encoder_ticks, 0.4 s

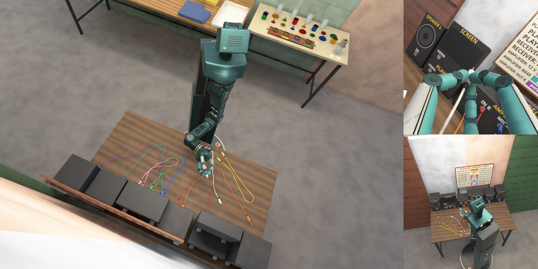R joints 45 -15 118 91 -89 0, 452 -59 229, 98 8 15, 6 -99 15, 4, tips 0 -12 151, 5 3 148, -11 7 152. Torso joints 665. Base. Camera 807 -231 1374, -46 12 -88, 6 99 11
2558,1877,3387,3085,1041,2053,4,0,-12,151,5,3,148,-11,7,152,665,0,0,2048

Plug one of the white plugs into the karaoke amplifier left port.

2470,1901,3420,2866,1172,2201,12,1,7,139,-16,-10,131,15,-6,133,665,0,0,2048
